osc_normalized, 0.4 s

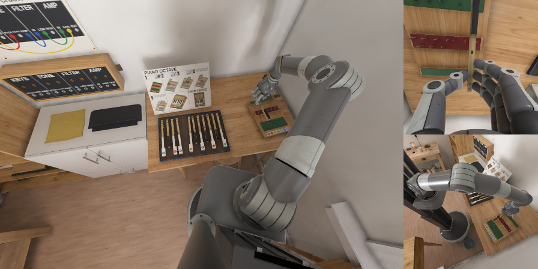R 739 -40 112, 0 9 -100, -52 85 7, 7, tips 0 -16 176, 30 14 178, 0 14 178, -30 13 178. Base. Camera 0 172 919, 42 11 -90, 25 -97 0

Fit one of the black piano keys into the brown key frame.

[-0.001, 0.001, -0.019, 0.000, 0.000, 0.000, 1.00, 0.000, 0.000, 0.000, 0.000, 0.000, 0.000, 0.000, 0.000, 0.000, 0.000, 0.000, 0.000, 0.000, 0.000, 0.000]
